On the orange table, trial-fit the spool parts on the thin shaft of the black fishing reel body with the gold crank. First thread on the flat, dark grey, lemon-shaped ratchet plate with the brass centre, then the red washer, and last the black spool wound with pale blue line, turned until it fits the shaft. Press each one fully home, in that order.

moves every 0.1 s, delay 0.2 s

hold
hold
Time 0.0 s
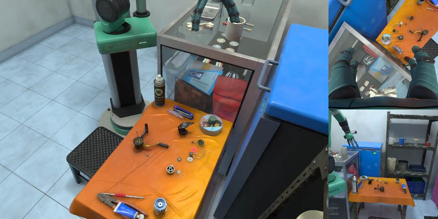C546 R544584441517592465403510477126t518426647i518574647m482574647r482426647e468502493

hold
R500500500
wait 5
R499501498t500501500i500499500m500499500r500501500
R496505490501501498500t500512500i500488500m500488500r500512500
R492509479502502497500
R488514468503502496500t500510499i500490499m500490499r500511499
R486518462503503494500t500507499i500490499m500490499r500510499
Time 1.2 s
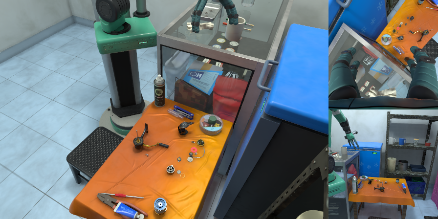C546 R543586438519592465403512479117t518433647i518566647m482566647r482434647e468502492

R483524457503503493500t500506500i500489500m500489500r500511500
R483527456502503494500t500506500i500488500m500488500r500512500
R484532457501503495500t500506500i500488498m500488498r500512498
R485535460500503495500t500507500i500488494m500488494r500512494
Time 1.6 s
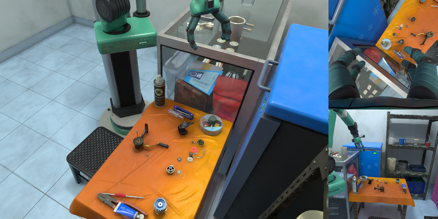C546 R538593424524592469403519482097t518443646i518555646m482555646r482445646e468503485

R485538463499503495500t500508500i500487488m500487488r500513488
R486539465498502496500t500509499i500487486m500487486r500513486
R487541466497502498500t500509495i500489490m500489490r500511490
R487543466497502499500t500509491i500490495m500490495r500510495
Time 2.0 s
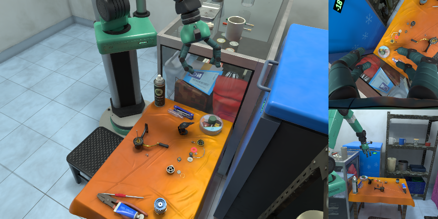C546 R532607407529590469404527487072t518451646i518539641m482539641r482462641e471508472

R488544467496502499500t500510488i500490499m500490499r500509499
R488544467494502500500t500511489r500505500
R488543469493502501500t500510493i500495500m500495500r500505500
R488543469493502502500t500508497i500496500m500496500r500505500
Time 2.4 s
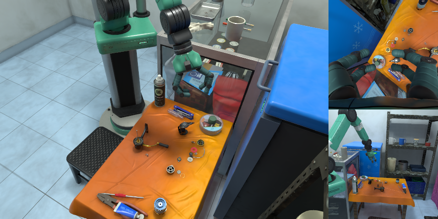C546 R526627390531588463405528488042t518466636i518524631m482524631r482476631e475517458

R488544470492502503500t500507499i500497500m500497500
R489545471491502505500t500506500
R489547473490502507500t500505500
R490547475490501507500t500504500
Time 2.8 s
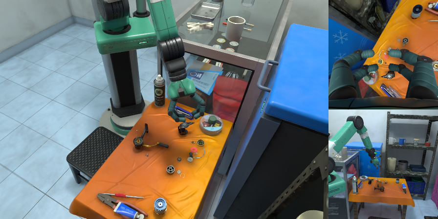C546 R522643379528585455404525488028t518475631i518519631m482519631r482481631e480529445

R492548478491500508500t500501499i500497499m500497499r500503499
R495548482491499509500t500503498i500492497m500492497r500507497
R498543489492499509500t500502500i500501500m500501500r500499500
R500534496494499508500t500501501i500502501m500502501r500498501
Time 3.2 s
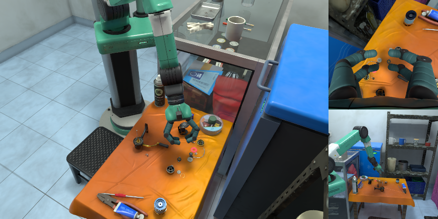C546 R517666366517580442402511487021t518480630i518517630m482517630r482483630e486547434

R501523499496499506500t500500501
R500515500
R500508500i500501500m500501500
R500505501
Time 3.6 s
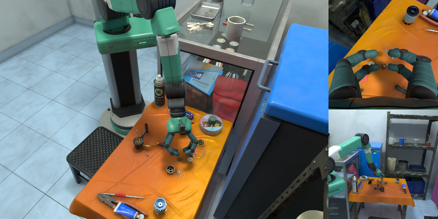C546 R516679364510577437401500485019t518482631i518517631m482517631r482483631e492561430

hold
R500501500
hold
hold
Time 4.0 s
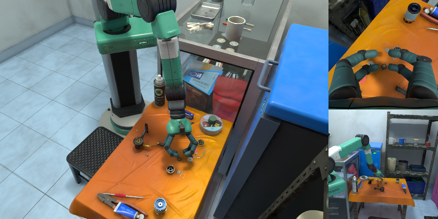C546 R516681364510577437401500485020t518482631i518518631m482518631r482483631e493564429

R499507500
R499515501
R499519501
R500517501
R500516500
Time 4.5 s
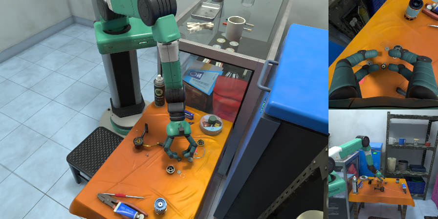C546 R516685364510577437401500485020t518482631i518518631m482518631r482483631e493566428

R500516501
R500513500
R500509500
hold
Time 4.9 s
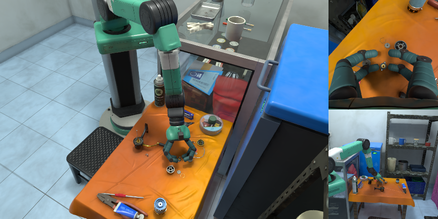C546 R516692365510577437401500485020t518482631i518518631m482518631r482483631e494573427

hold
Rt500505500i500495500m500496501r500504501
hold
Rt500505500i500495500m500496501r500504501
Rt500503500i500496500m500496500r500504500
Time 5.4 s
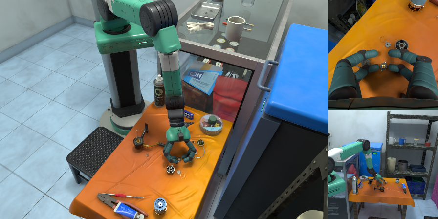C546 R516693365510577437401500485019t518483631i518517631m482517630r482483630e494574427

Rt500500499i500497499m500498499r500502499
Rt500501498i500495497m500495497r500505497
Rt500503498i500494496m500492496r500508496
Rt500503498r500508496
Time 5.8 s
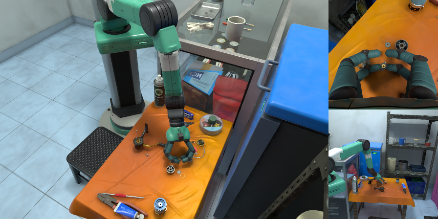C546 R516693365510577437401500485008t518488630i518512631m482514630r482486631e494574427

hold
hold
hold
hold
R499497501
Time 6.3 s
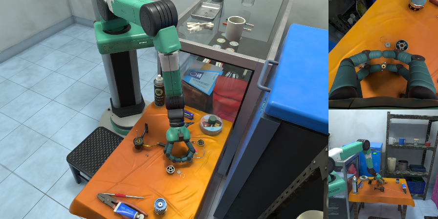C546 R516693364510577437401500485000t518491628i518506627m482514630r482486630e494574427

R499490501
R500479500499500500500
R500470500498500499500
R499461500497500498500
R497454501496500498500
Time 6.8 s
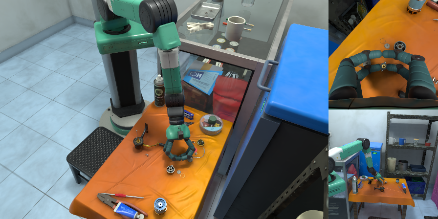C546 R516690365510577437401500485000t518491628i518506627m482514630r482487630e494570428

R491450503495500498500
R482451506496501498500
R469462510498504499500
R459477514501505501500
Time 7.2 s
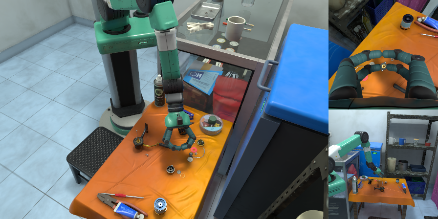C546 R514670365512572432401502484000t518491628i518506627m482514630r482487630e490555432

R452490516503506502500
R449496517503507502500
R450500517503507502500
R453501516503507501500
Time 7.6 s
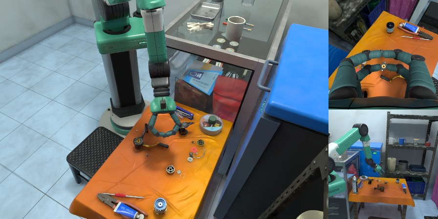C546 R498659371508572432400502491000t518491628i518506627m482514630r482487630e481541434

R459502513503507501500
R468504511503506501500
R480507507502504501500
R490508503
